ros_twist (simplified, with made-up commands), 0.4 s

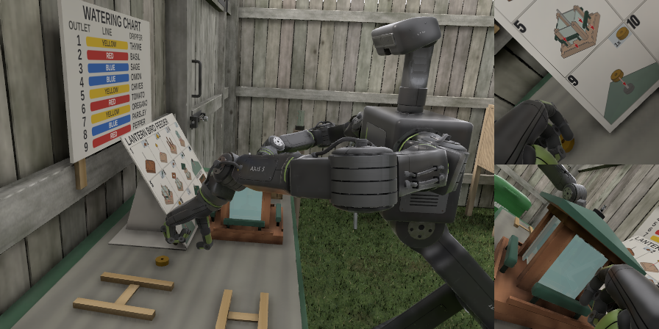R 408 -136 883, 23 51 -83, 34 76 55, 24, tips 16 19 107, 16 74 108, 6 43 74, -10 41 66, -21 39 60. L 547 198 863, 0 0 -100, -97 23 0, 26, tips 16 -18 107, 16 -75 107, 6 -44 75, -10 -40 66, -21 -39 60. Base. Camera 415 971 1271, 1 -97 -26, -100 -2 4

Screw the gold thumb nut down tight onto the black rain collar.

right_twist: {linear: {x: -0.001, y: 0.000, z: 0.000}, angular: {x: 0.00, y: 0.00, z: 0.00}}
right_gripper: {position: 0.025}
right_thumb: {thumb_x: 0.000, thumb_y: 0.000, thumb_z: 0.000}
right_index: {index_x: 0.000, index_y: 0.000, index_z: 0.000}
right_middle: {middle_x: 0.000, middle_y: 0.000, middle_z: 0.000}
right_ring: {ring_x: 0.000, ring_y: 0.000, ring_z: 0.000}
right_little: {little_x: 0.000, little_y: 0.000, little_z: 0.000}
left_twist: {linear: {x: 0.042, y: 0.038, z: 0.001}, angular: {x: 0.00, y: 0.00, z: 0.00}}
left_gripper: {position: 0.026}
left_thumb: {thumb_x: 0.000, thumb_y: 0.000, thumb_z: 0.000}
left_index: {index_x: 0.000, index_y: 0.000, index_z: 0.000}
left_middle: {middle_x: 0.000, middle_y: 0.000, middle_z: 0.000}
left_ring: {ring_x: 0.000, ring_y: 0.000, ring_z: 0.000}
left_little: {little_x: 0.000, little_y: 0.000, little_z: 0.000}
cmd_vel: {linear: {x: 0.000, y: 0.000}, angular: {z: 0.000}}
